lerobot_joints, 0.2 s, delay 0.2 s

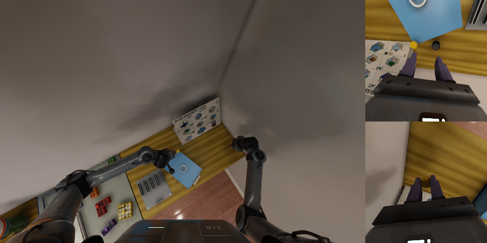R joints -8 2 23 90 -32 -71 -52, 387 -369 960, 17 1 -98, -86 49 -15, 24. L joints 20 35 -69 106 -43 -61 132, 311 88 996, 23 -10 -97, -29 94 -17, 47. Torso joints 738. Base. Head 0 69. Camera 216 0 1845, 36 0 -93, 0 -100 0
{"right_j1.pos": -8.2, "right_j2.pos": 2.2, "right_j3.pos": 23.1, "right_j4.pos": 89.8, "right_j5.pos": -31.6, "right_j6.pos": -71.4, "right_j7.pos": -51.6, "right_grip.pos": 26, "left_j1.pos": 19.6, "left_j2.pos": 35.1, "left_j3.pos": -69.1, "left_j4.pos": 105.6, "left_j5.pos": -43.5, "left_j6.pos": -61.3, "left_j7.pos": 132.5, "left_grip.pos": 50, "t1.pos": 738.1, "forward.pos": 0.0, "left.pos": 0.0, "turn_left.pos": 0.0, "pan.pos": 0.0, "tilt.pos": 68.7}

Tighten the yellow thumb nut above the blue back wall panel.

{"right_j1.pos": -27.9, "right_j2.pos": 9.1, "right_j3.pos": 8.6, "right_j4.pos": 106.2, "right_j5.pos": -26.2, "right_j6.pos": -53.5, "right_j7.pos": -69.2, "right_grip.pos": 0, "left_j1.pos": 21.8, "left_j2.pos": 13.4, "left_j3.pos": -55.6, "left_j4.pos": 79.0, "left_j5.pos": -70.6, "left_j6.pos": -63.4, "left_j7.pos": 138.5, "left_grip.pos": 50, "t1.pos": 738.4, "forward.pos": -0.1, "left.pos": 0.0, "turn_left.pos": 0.0, "pan.pos": 0.0, "tilt.pos": 68.7}
